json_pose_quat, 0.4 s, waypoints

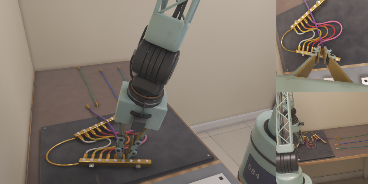R 602 -122 40, 15 -23 -96, -91 34 -22, 11. Base. Camera 751 385 547, -31 -82 -48, -94 34 2
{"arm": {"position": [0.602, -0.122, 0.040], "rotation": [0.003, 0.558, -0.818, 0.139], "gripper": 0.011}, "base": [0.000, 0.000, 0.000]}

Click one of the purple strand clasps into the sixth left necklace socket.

{"arm": {"rotation": [-0.005, 0.560, -0.818, 0.135], "gripper": 0.026}, "base": [0.000, 0.000, 0.001]}
